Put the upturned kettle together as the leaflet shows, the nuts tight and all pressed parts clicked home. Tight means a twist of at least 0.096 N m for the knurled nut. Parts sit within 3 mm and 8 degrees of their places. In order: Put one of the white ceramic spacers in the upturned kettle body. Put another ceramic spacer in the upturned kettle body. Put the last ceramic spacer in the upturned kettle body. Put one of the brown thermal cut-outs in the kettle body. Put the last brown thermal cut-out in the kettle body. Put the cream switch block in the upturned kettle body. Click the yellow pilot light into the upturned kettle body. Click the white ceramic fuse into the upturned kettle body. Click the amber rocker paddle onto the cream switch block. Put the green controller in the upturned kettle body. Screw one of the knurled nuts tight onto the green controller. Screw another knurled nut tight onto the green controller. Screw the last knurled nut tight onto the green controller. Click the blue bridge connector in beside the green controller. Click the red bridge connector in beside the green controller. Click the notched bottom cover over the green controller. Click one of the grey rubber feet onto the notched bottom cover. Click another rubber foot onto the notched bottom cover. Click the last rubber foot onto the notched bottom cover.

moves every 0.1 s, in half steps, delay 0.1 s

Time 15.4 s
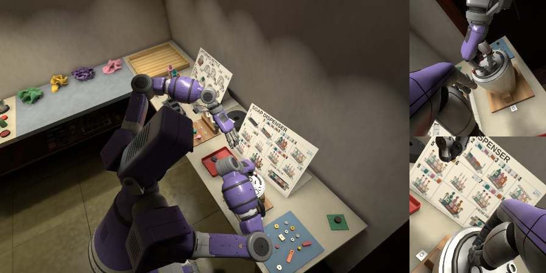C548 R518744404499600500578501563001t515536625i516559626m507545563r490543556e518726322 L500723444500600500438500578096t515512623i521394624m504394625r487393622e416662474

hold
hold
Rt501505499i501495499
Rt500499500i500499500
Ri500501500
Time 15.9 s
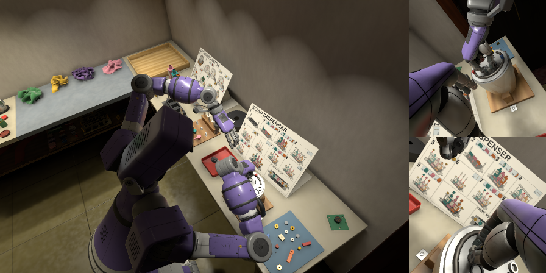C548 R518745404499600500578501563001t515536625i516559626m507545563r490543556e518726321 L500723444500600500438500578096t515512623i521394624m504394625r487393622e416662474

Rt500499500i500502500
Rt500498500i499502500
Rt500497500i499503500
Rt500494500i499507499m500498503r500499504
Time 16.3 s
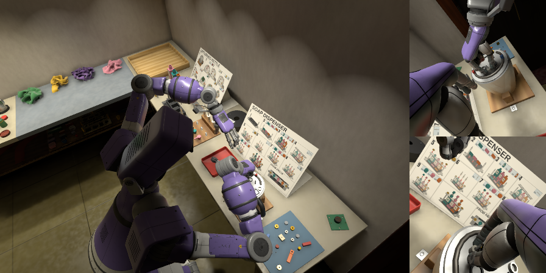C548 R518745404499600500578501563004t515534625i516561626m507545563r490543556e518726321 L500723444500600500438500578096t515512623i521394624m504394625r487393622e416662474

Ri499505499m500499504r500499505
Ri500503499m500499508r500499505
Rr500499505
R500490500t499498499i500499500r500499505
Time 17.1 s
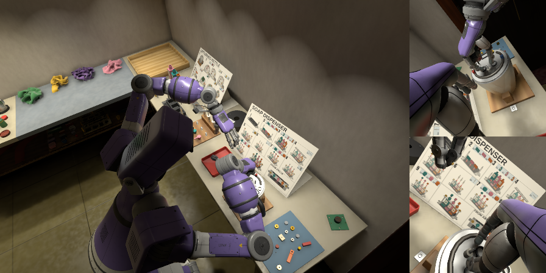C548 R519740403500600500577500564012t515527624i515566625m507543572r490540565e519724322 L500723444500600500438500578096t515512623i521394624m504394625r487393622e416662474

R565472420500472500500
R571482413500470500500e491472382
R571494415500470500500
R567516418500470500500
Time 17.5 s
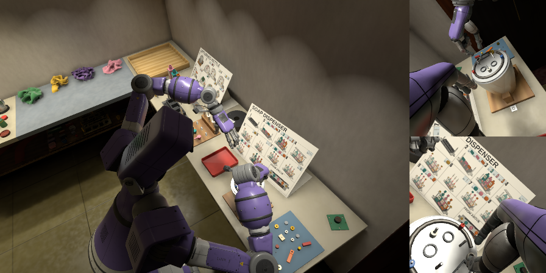C548 R531734388500600500564500577011t515528624i515566625m507543574r490540566e519719302 L500723444500600500438500578096t515512623i521394624m504394625r487393622e416662474

R559548428500470502500
R552576436500470502500
R546590444500470500500
R542596446500468498500
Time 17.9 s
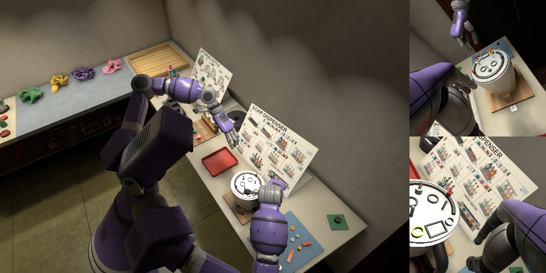C548 R544742373499600500545501589011t515528624i515566625m507543574r490540566e513718284 L500723444500600500438500578096t515512623i521394624m504394625r487393622e416662474

R540594448500468500500
R540594450500470500500
R542594450500470500500
R538588454500470498500
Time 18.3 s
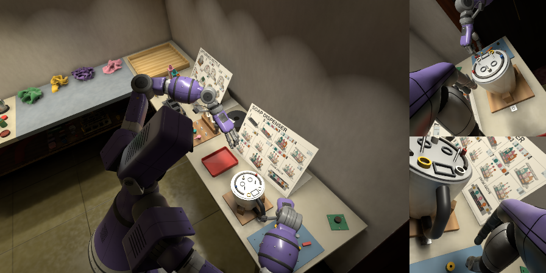C548 R553762362499600500524500597011t515528624i515565625m507543574r490540566e508721278 L500723444500600500438500578096t515512623i521394624m504394625r487393622e415662474

R532576458500468498500
R522552472500474498500
R510522486
R502504498
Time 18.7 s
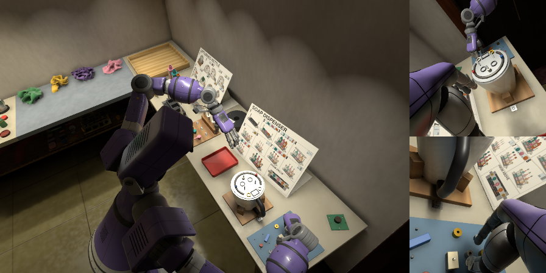C548 R560778353500600500504500600011t515528624i515565625m507543574r490540566e507726281 L500723444500600500438500578096t515512623i521394624m504394625r487393622e416662474

hold
hold
R504510508
R506520514
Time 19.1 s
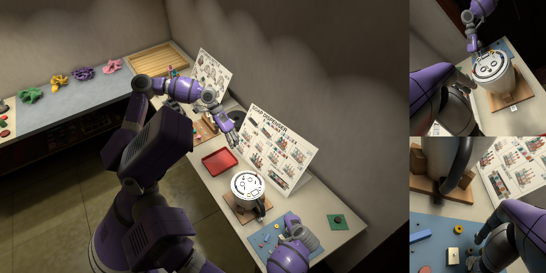C548 R560779353500600500503500600011t515528624i515565625m507543574r490540566e507726281 L500723444500600500438500578096t515512623i521394624m504394625r487393622e416662474

R504526516
R502522510
R502520504
R502518500
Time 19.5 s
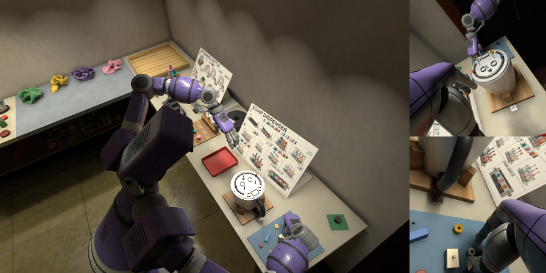C548 R561783356500600500503500600011t515528624i515565625m507543574r490540566e508729284 L500723444500600500438500578096t515512623i521394624m504394625r487393622e416662474

R500512500
hold
hold
hold
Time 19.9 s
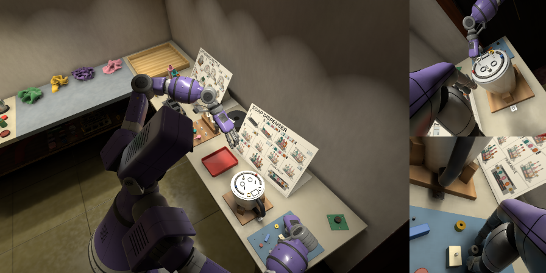C548 R561785356500600500503500600011t515528624i515565625m507543574r490540566e507730285 L500723444500600500438500578096t515512623i521394624m504394625r487393622e416662474

Rt500503500i500495500
hold
Rt500503500i501495500
Rt500503501i501495500
Ri501495500
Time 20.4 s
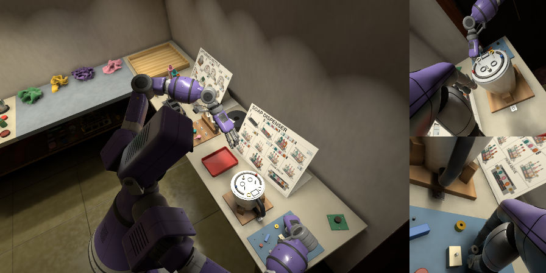C548 R561785356500600500503500600006t515531624i515561625m507543574r490540566e507730285 L500723444500600500438500578096t515512623i521394624m504394625r487393622e416662474

Rt500504500i500495500
Rt500506500i500496500
Rt500505498i500496498
R500502500t501509497i502492496m500500497r500500498
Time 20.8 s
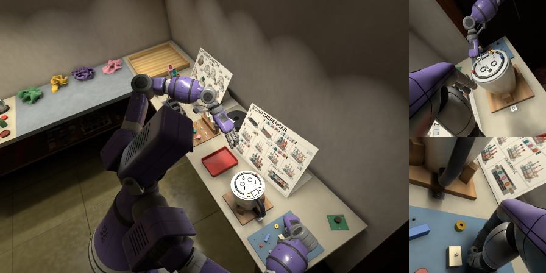C548 R561785356500600500503500600002t515533625i516557626m507543574r490540566e507730285 L500723444500600500438500578096t515512623i521394624m504394625r487393622e416662474

Ri502491496r500500497
R500492500t501509497m500500497
R500474500m500500497r500500497
R496458506m500500497r500500497
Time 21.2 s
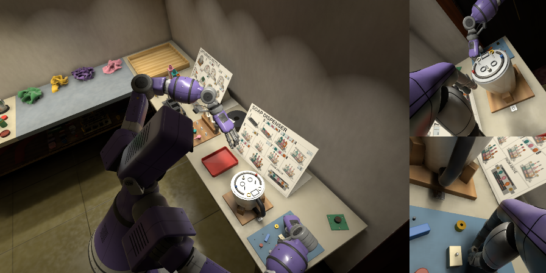C548 R561785356500600500503500600001t515534624i517557625m507543571r490540563e507729285 L500723444500600500438500578096t515512623i521394624m504394625r487393622e416662474

R490450516m500500497
R478442530m500500497r500500497e510478496
R466432546500500502500e512476500
R458420558m500500497r500501497
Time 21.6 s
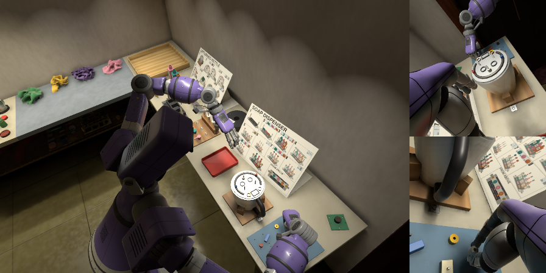C548 R559775359500600500503500600001t515534624i517557625m507544567r490541560e509726283 L500723444500600500438500578096t515512623i521394624m504394625r487393622e416662474

R456420562
R454418562
R456420562m500501498r500501499
R456418562
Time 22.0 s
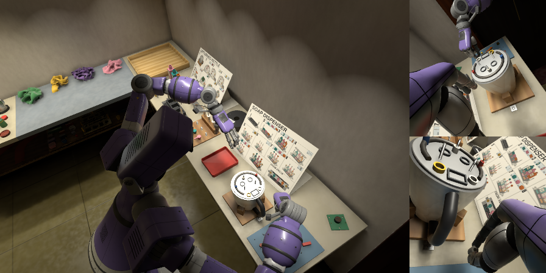C548 R549758371500600500503500600001t515534624i517557625m507544565r490541557e512722286 L500723444500600500438500578096t515512623i521394624m504394625r487393622e416662474

R456418562
R454426564
R449436570
R449458568
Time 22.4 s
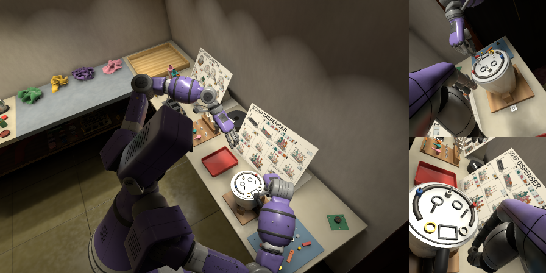C548 R540742384500600500503500600001t515534624i517557625m507545563r490542556e517719296 L500723444500600500438500578096t515512623i521394624m504394625r487393622e416662474

R458484558
R470500540
R486504516
hold
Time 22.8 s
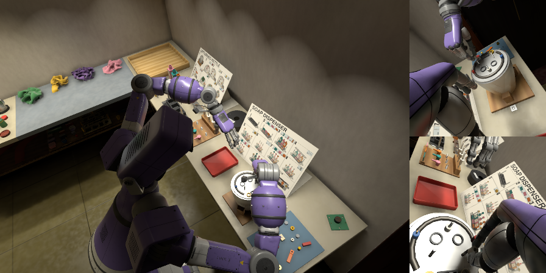C548 R531737396500600500503500600001t515534624i517557625m507545563r490542556e520718306 L500723444500600500438500578096t515512623i521394624m504394625r487393622e416662474

R500500500
hold
R502500500
R502504500
R502506502502500498500
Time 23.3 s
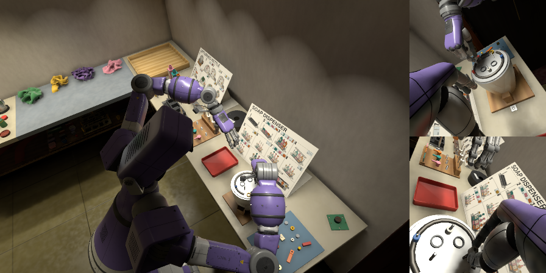C548 R531737397500600500503500600001t515534624i517557625m507545563r490542556e520719306 L500723444500600500438500578096t515512623i521394624m504394625r487393622e416662474

R502506502
R502504500
R500506500
R500510500
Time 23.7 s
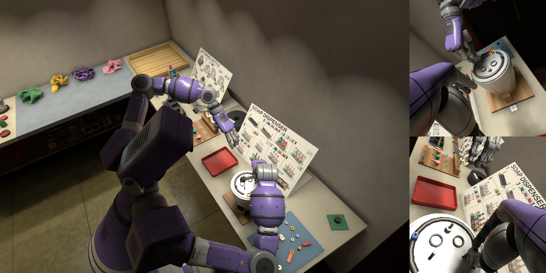C548 R531738397501600501503499600001t515534624i517557625m507545563r490542556e520719306 L500723444500600500438500578096t515512623i521394624m504394625r487393622e416662474

R500516500
R500520500
R500520500
R500518500t502509498r500501499
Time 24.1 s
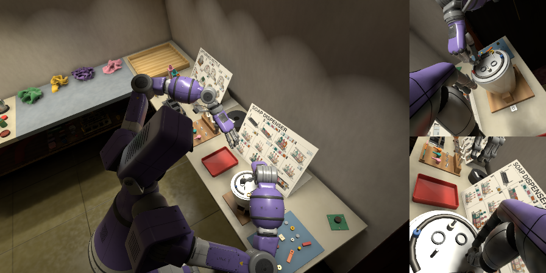C548 R531741397500600501503499600001t515534624i517557625m507545563r490542556e519721305 L500723444500600500438500578096t515512623i521394624m504394625r487393622e416662474

R500520500
R500516500
R500510500
hold
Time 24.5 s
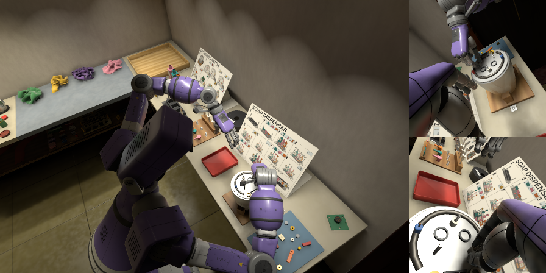C548 R531745397500600501503499600001t516534624i517557625m507545563r490543555e518723305 L500723444500600500438500578096t515512623i521394624m504394625r487393622e416662474

hold
hold
Rt500504499i500496499
Rt499500500i500499500
Rt500499500i500501500
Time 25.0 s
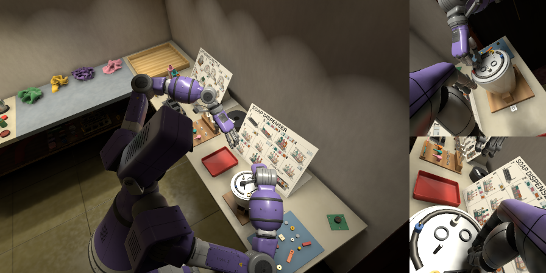C548 R531745397500600501503499600002t515534624i516557625m507545563r490543555e518723305 L500723444500600500438500578096t515512623i521394624m504394625r487393622e416662474

Rt500498500i500501500
Rt501498500i500502500
Rt501497500i500503500
Rt500496500i499506500m500500502r500498504
Rm500499507r500497506
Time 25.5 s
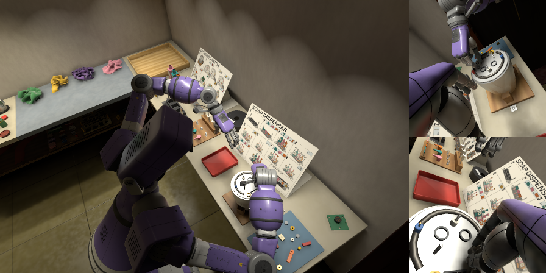C548 R531745397501600501503499600005t516532625i516560625m507545563r490543555e518723305 L500723444500600500438500578096t515512623i521394624m504394625r487393622e416662474

Rm500500505r500497507
Rm500500503r500499506
R500486500m499500502r500500504
R500462500r500500503
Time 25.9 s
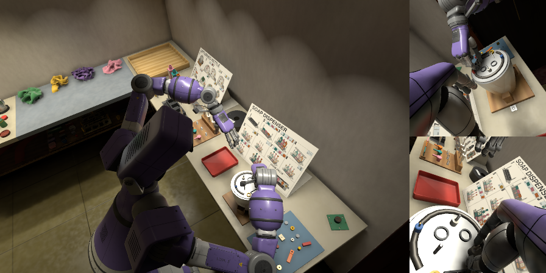C548 R531745397501600501503499600011t515529625i515565626m507544568r490540563e518723305 L500723444500600500438500578096t515512623i521394624m504394625r487393622e416662474

R512452482m500500502
R530466452m500500502r500500501e504472464
R549490426m500500502
R553518414m500500502
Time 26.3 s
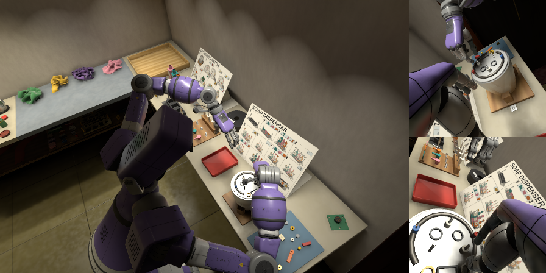C548 R534737393501600501503499600011t515528625i515565626m506544571r490540566e519718302 L500724444500600500438500578096t515512623i521394624m504394625r487393622e416662474

R555540414m500500502
R553558420m500500502
R549570424498500500500m500500502
R547576426
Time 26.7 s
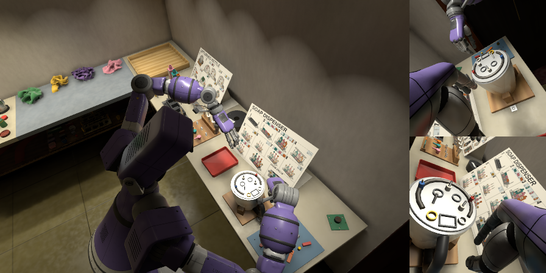C548 R545745375501600501503499600011t515528625i515565626m506543573r490540566e515719288 L500723444500600500438500578096t515512623i521394624m504394625r487393622e415662474

R547576430
R547580428
R545580428
R545580430
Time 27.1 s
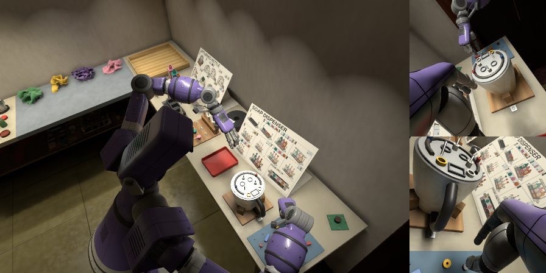C548 R555761360500600500502500600011t515528625i515565626m506543574r490540566e510721281 L500723444500600500438500578096t515512623i521394624m504394625r487393622e415662474

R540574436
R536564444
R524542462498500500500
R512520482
